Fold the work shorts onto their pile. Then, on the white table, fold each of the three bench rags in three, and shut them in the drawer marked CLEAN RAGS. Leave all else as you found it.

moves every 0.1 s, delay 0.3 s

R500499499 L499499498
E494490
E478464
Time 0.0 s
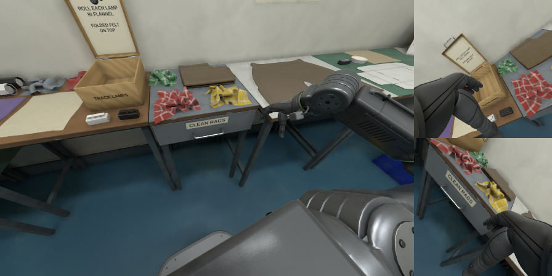C548 R556581338500600500458500591081t513490603i518589604m503590605r489590602l476588586e619562270 L444501346500600500542500409081t513510603i518411604m503410605r489410602l476412586e443487255 E475548

E458431
L500500499 E441404
E435394
E442405
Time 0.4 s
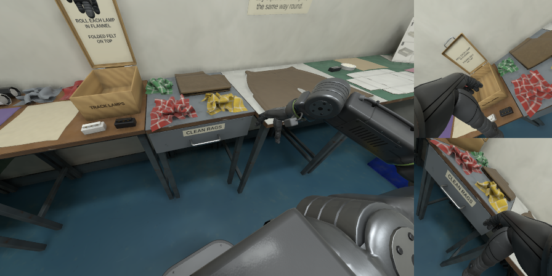C541 R547584341500600500452500587081t513490603i518589604m503590605r489590602l476588586e615564277 L436504339500600500549500413081t513510603i518411604m503410605r489410602l476412586e442490250 E471541

E461435
hold
hold
hold
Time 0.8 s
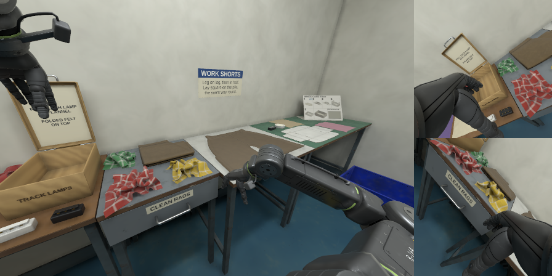C518 R518594346500600500431500573081t513490603i518589604m503590605r489590602l476588586e599574302 L410514317500600500569500427081t513510603i518411604m503410605r489410602l476412586e438500232 E457518

hold
hold
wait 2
R500497499 L500497498
R500493499e500494500 L500494498e500495500
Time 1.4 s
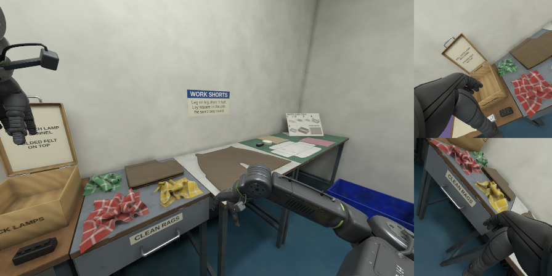C515 R514595347500600500429500571081t513490603i518589604m503590605r489590602l476588586e597575305 L407515315500600500571500429081t513510603i518411604m503410605r489410602l476412586e438501230 E455515

R500488498e500488500 L500488498e500488500
R500482498e500481500 L500482498e500481500
R500476498e500476500 L500476498e500477501
R500470499e499473501 L500471498e500475503
R500465499e499471502 L500466498e501475505
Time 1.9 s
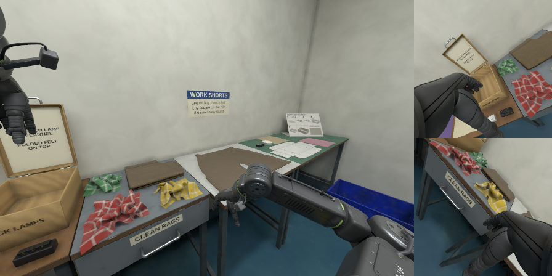C515 R514595346500600500429500571081t513490603i518589604m503590605r489590602l476588586e597575305 L407515315500600500571500429081t513510603i518411604m503410605r489410602l476412586e438501230 E455515

R500465499e499471502 L500465498e501475505
R500467499e499471502 L500468498e500474504
R500470499e500471501 L500470498e500473502
R500471499e500471500 L500471498e500473502
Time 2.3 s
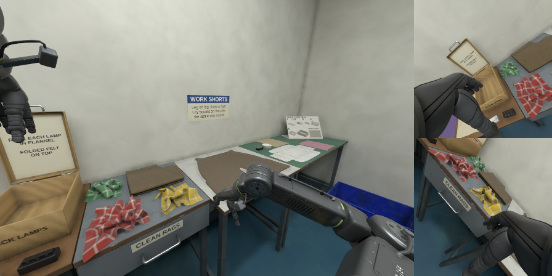C515 R514593346500600500429500571081t513490603i518589604m503590605r489590602l476588586e597575305 L407514315500600500571500429081t513510603i518411604m503410605r489410602l476412586e438501231 E455515

R500472498e500472500 L500472498e500473501
R500473498e500472500 L500473498e500473501
R500472498e500473500 L500472498e500473502
R500472499e500472500 L500472498e500473501
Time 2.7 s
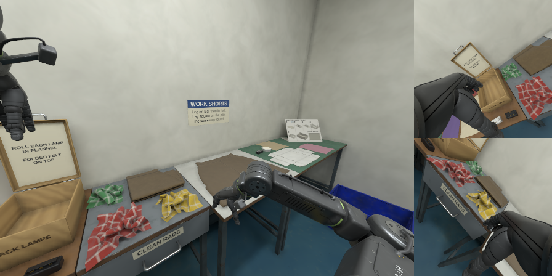C515 R514593346500600500429500571081t513490603i518589604m503590605r489590602l476588586e597575305 L407513315500600500571500429081t513510603i518411604m503410605r489410602l476412586e438502231 E455515

R500472499e500472500 L500472498e500473501
R500471499e500472500 L500472498e500473501
R500472499e500472500 L500472498e500473501
R500471499e500472501 L500471498e500473502
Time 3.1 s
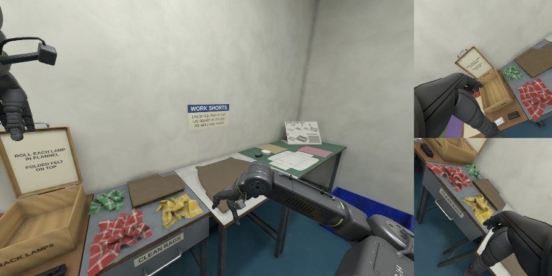C515 R514593346500600500429500571081t513490603i518589604m503590605r489590602l476588586e597575305 L407513315500600500571500429081t513510603i518411604m503410605r489410602l476412586e438502231 E455515

R500471498e500472501 L500471498e500473502
R500472498e500472500 L500472498e500472501
R500471498e500471500 L500471498e500472501
R500470499e500471500 L500470498e500472502
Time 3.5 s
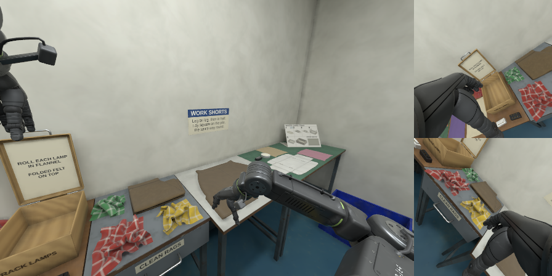C515 R514593346500600500429500571081t513490603i518589604m503590605r489590602l476588586e597575305 L407513314500600500571500429081t513510603i518411604m503410605r489410602l476412586e438502231 E455515

R500469499e500470501 L500470498e500472502
R500470499e500471500 L500472498e500472501
R500472498e500471500 L500473498e500472501
R500472498e500472500 L500472498e500473501
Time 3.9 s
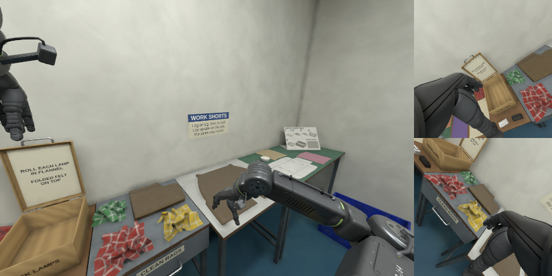C515 R514593346500600500429500571081t513490603i518589604m503590605r489590602l476588586e597575305 L407513315500600500571500429081t513510603i518411604m503410605r489410602l476412586e438502231 E455515

R500473498e500472500 L500473498e500472500
R500476499e501472499 L500476498e500470498
R500481499e501477498 L500482498e500474497
R500488498e501485499 L500488498e500483498
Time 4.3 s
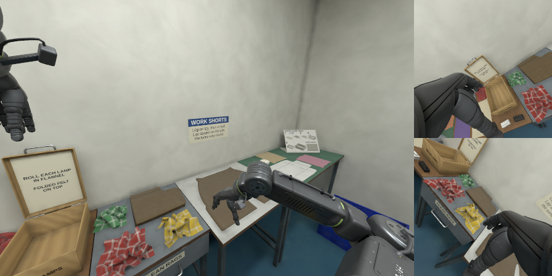C515 R514593346500600500429500571081t513490603i518589604m503590605r489590602l476588586e597575305 L407514315500600500571500429081t513510603i518411604m503410605r489410602l476412586e438502231 E455515

Le500493500
hold
hold
R500498499
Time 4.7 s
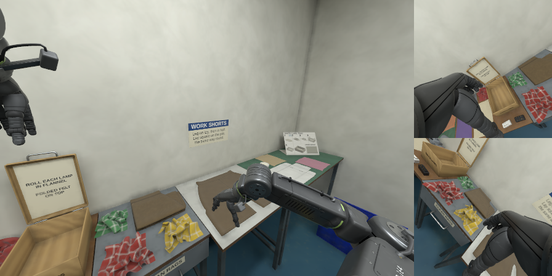C515 R514595346500600500429500571081t513490603i518589604m503590605r489590602l476588586e597576304 L407515315500600500571500429081t513510603i518411604m503410605r489410602l476412586e438501230 E455515

hold
hold
E500509
E502532
E505565
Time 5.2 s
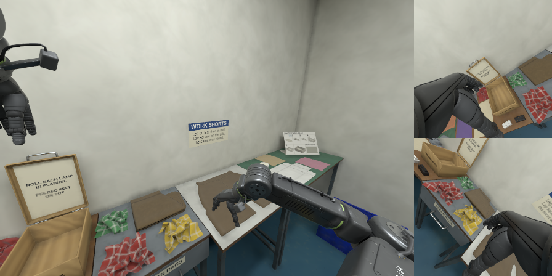C515 R514595346500600500429500571081t513490603i518589604m503590605r489590602l476588586e597576304 L407515315500600500571500429081t513510603i518411604m503410605r489410602l476412586e438501230 E455515

E508595
E509612
E509609
E507586
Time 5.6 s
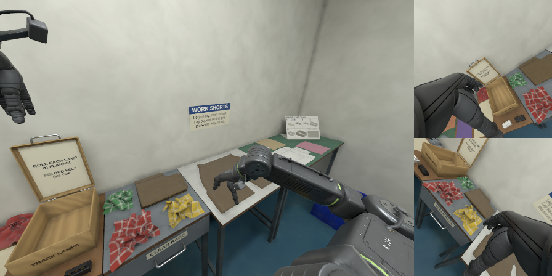C528 R516590347500600500430500572081t513490603i518589604m503590605r489590602l476588586e598570303 L409510317500600500570500428081t513510603i518411604m503410605r489410602l476412586e438495232 E456527

E504552
hold
hold
hold
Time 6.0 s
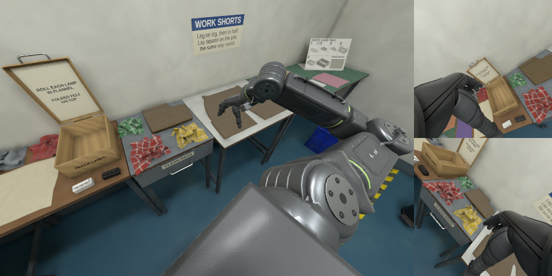C550 R521580351500600500433500574081t513490603i518589604m503590605r489590602l476588586e601561304 L412501325500600500567500426081t513510603i518411604m503410605r489410602l476412586e438486238 E458550

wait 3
E504500
E523502
E554505
E588508
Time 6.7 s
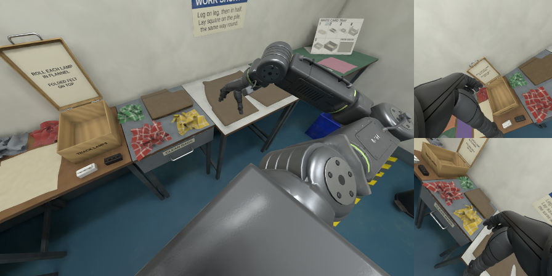C552 R521580351500600500433500575081t513490603i518589604m503590605r489590602l476588586e601560305 L412500326500600500567500426081t513510603i518411604m503410605r489410602l476412586e438486239 E458552

E612511
E621512
E611511
E583508
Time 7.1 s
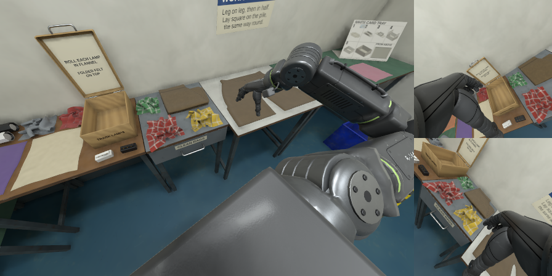C553 R549579343500600500453500588081t513490603i518589604m503590605r489590602l476588586e616560278 L438500344500600500547500412081t513510603i518411604m503410605r489410602l476412586e442485254 E472553

hold
hold
hold
hold
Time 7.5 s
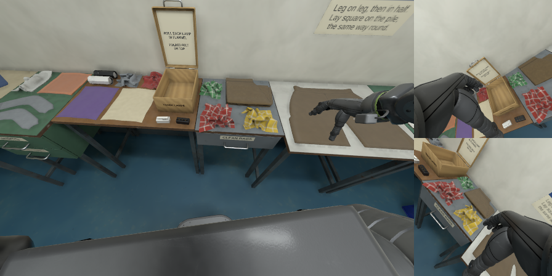C556 R593579311500600500496500600081t513490603i518589604m503590605r489590602l476588586e625559224 L492499360500600500504500400081t513510603i518411604m503410605r489410602l476412586e457485276 E497556

hold
hold
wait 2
B500496499
B501491498
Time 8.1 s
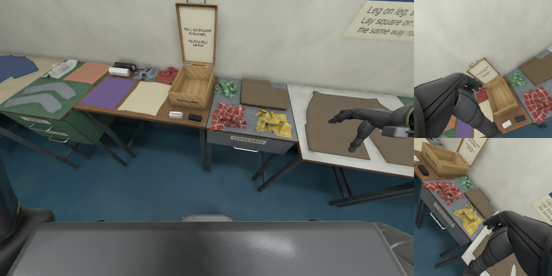C556 R596578306500600500500500600081t513490603i518589604m503590605r489590602l476588586e625559218 L498499360500600500500500400081t513510603i518411604m503410605r489410602l476412586e459484278 E500556

B502486497
B502482496
B502477495
B503472494
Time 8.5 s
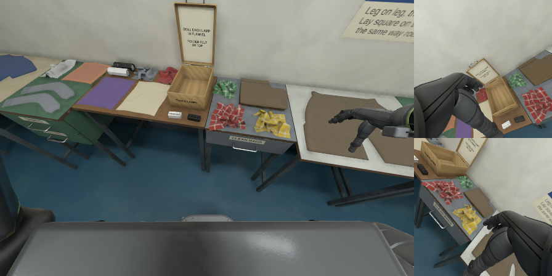C556 R596578307500600500500500600081t513490603i518589604m503590605r489590602l476588586e626559218 L498499360500600500500500400081t513510603i518411604m503410605r489410602l476412586e460485279 E500556

B504467493
B504463492
B504459491
B504456490
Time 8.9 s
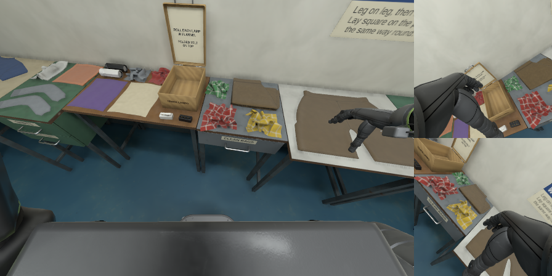C556 R596578306500600500500500600081t513490603i518589604m503590605r489590602l476588586e625559218 L498499360500600500500500400081t513510603i518411604m503410605r489410602l476412586e460485279 E500556

B505452489
B505449489
B505446488
B506443487
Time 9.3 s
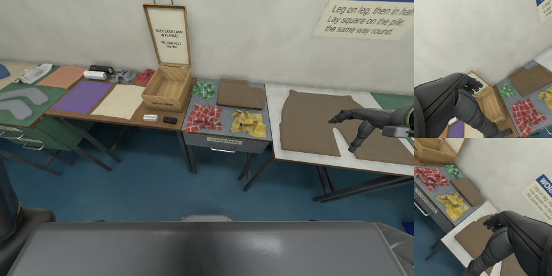C556 R596578306500600500500500600081t513490603i518589604m503590605r489590602l476588586e625559218 L498499360500600500500500400081t513510603i518411604m503410605r489410602l476412586e460485278 E500556

B506440487
B506439487
B506438486
B506437486
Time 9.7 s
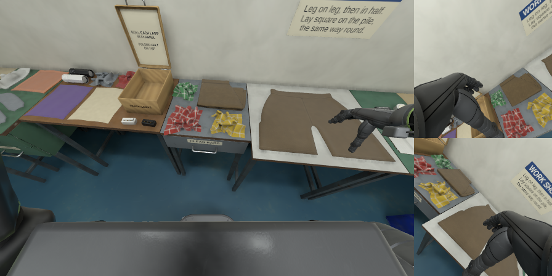C556 R596578306500600500500500600081t513490603i518589604m503590605r489590602l476588586e625559218 L498499360500600500500500400081t513510603i518411604m503410605r489410602l476412586e460485278 E500556

B506436486
B507435486
B507435486
B506436486
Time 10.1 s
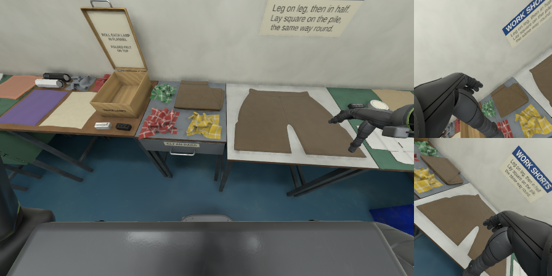C556 R596578306500600500500500600081t513490603i518589604m503590605r489590602l476588586e625559218 L498499360500600500500500400081t513510603i518411604m503410605r489410602l476412586e460484278 E500556

B506437486
B506438486
B506440486
L498500498 B506442487
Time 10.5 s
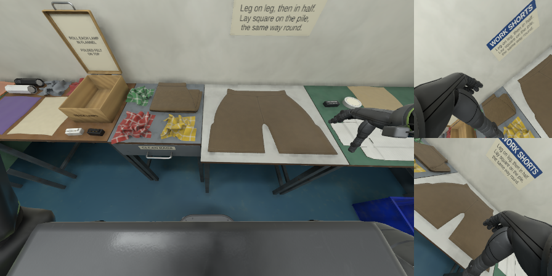C556 R596579306500600500500500600081t513490603i518589604m503590605r489590602l476588586e624559218 L498499360500600500500500400081t513510603i518411604m503410605r489410602l476412586e459484278 E500556

B506445488
B505447489
B505450489
B505453490
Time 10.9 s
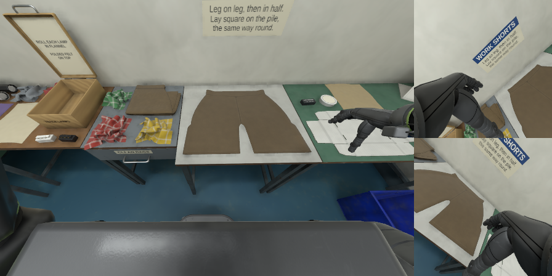C556 R596579306500600500500500600081t513490603i518589604m503590605r489590602l476588586e624559218 L498499360500600500500500400081t513510603i518411604m503410605r489410602l476412586e459484278 E500556

B504457490
B504461491
B503466492
B503470494
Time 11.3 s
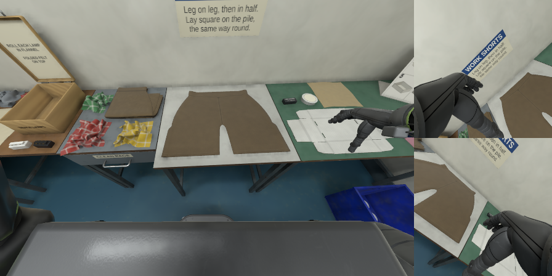C556 R596579306500600500500500600081t513490603i518589604m503590605r489590602l476588586e624559218 L498499360500600500500500400081t513510603i518411604m503410605r489410602l476412586e458484278 E500556

B503474495
B503479495
B502484496
B501489497
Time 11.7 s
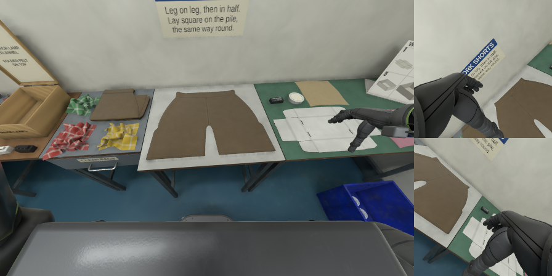C556 R596578306500600500500500600081t513490603i518589604m503590605r489590602l476588586e624559218 L498499360500600500500500400081t513510603i518411604m503410605r489410602l476412586e458484278 E500556

B500494499
hold
hold
hold
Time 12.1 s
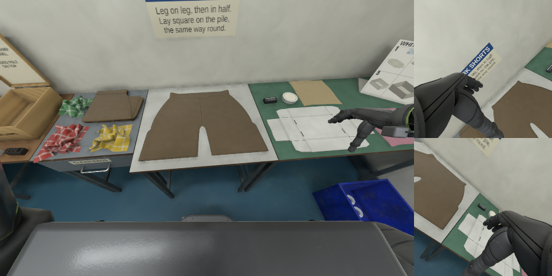C556 R595579306500600500500500600081t513490603i518589604m503590605r489590602l476588586e624559218 L498499360500600500500500400081t513510603i518411604m503410605r489410602l476412586e458484278 E500556

hold
hold
hold
hold
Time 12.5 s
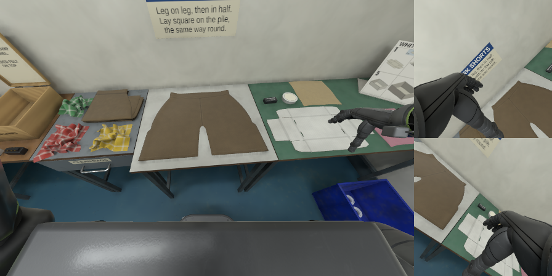C556 R596578306500600500500500600081t513490603i518589604m503590605r489590602l476588586e625559218 L498499360500600500500500400081t513510603i518411604m503410605r489410602l476412586e460484278 E500556

hold
hold
hold
hold
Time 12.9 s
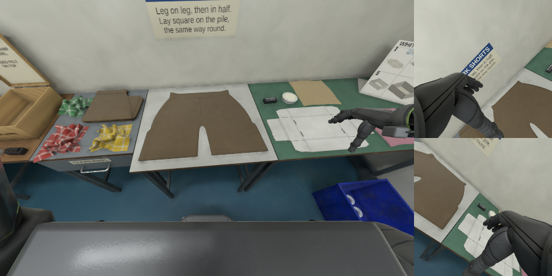C556 R596578306500600500500500600081t513490603i518589604m503590605r489590602l476588586e625559218 L498499360500600500500500400081t513510603i518411604m503410605r489410602l476412586e459484278 E500556

B502500500
B510499500
B522499501
B534498502
B543497502
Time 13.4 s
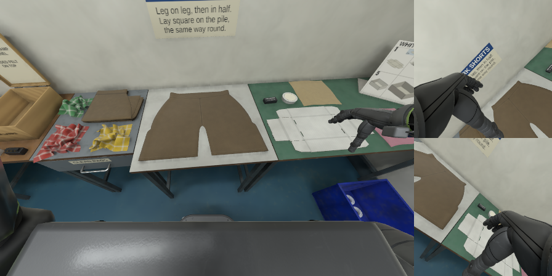C556 R596578307500600500500500600081t513490603i518589604m503590605r489590602l476588586e625559220 L498499360500600500500500400081t513510603i518411604m503410605r489410602l476412586e459484280 E500556

B550496502
B553497503
B553497503
B550497502
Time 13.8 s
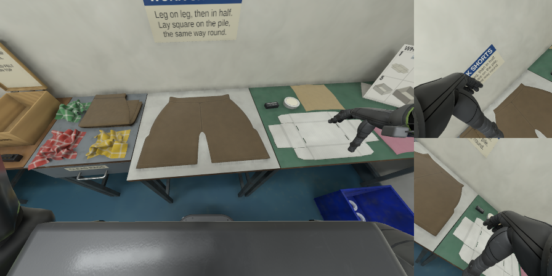C556 R596578307500600500500500600081t513490603i518589604m503590605r489590602l476588586e625559222 L498499360500600500500500400081t513510603i518411604m503410605r489410602l476412586e460485282 E500556

B544497502
B536498502
B525498501
B513499500
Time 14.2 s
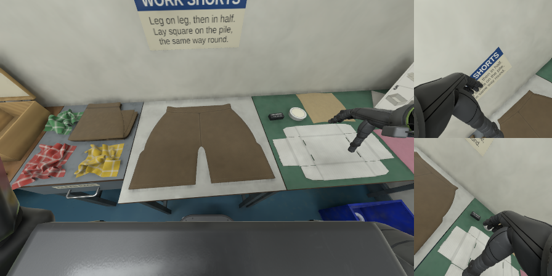C556 R596579306500600500500500600081t513490603i518589604m503590605r489590602l476588586e625559220 L498499360500600499500499400081t513510603i518411604m503410605r489410602l476412586e459484279 E500556

hold
hold
hold
hold
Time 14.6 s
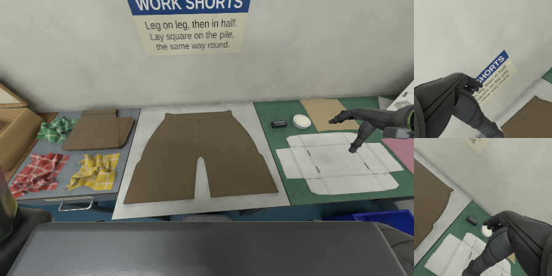C556 R596579305500600499500501600081t513490603i518589604m503590605r489590602l476588586e624559216 L498499359500600499500499400081t513510603i518411604m503410605r489410602l476412586e459484276 E500556

hold
hold
hold
hold
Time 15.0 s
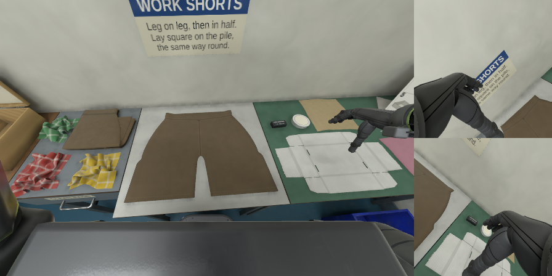C556 R596578307500600500500500600081t513490603i518589604m503590605r489590602l476588586e625559219 L498499360500600500500500400081t513510603i518411604m503410605r489410602l476412586e459485279 E500556

L498499497
R499500499
R499502500500501501500
R500505500500501503500e498507500
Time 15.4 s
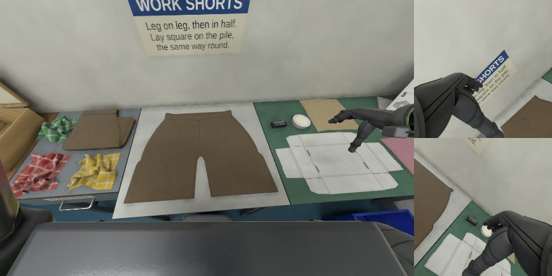C556 R596578306500600500500500600081t513490603i518589604m503590605r489590602l476588586e625559218 L498499360500600500500500400081t513510603i518411604m503410605r489410602l476412586e459484278 E500556

R499509500500502506500e497513499
R498512500501502508500e495520498
R496516501501502510500e494524497
R493520503502502512500e492529498
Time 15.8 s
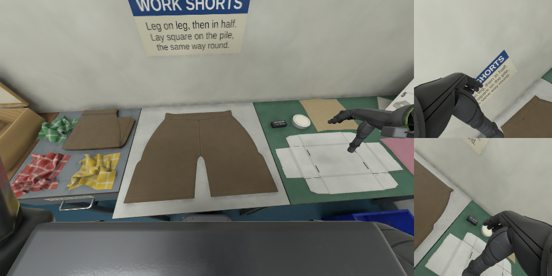C556 R596580306498600500501500600081t513490603i518589604m503590605r489590602l476588586e624561218 L498499360500600500500500400081t513510603i518411604m503410605r489410602l476412586e459484278 E500556

R488523506502501515500e490534501
R481526509502500517500e488540505
R472527513503498519500e484545512
R461527518503496521500e482549518
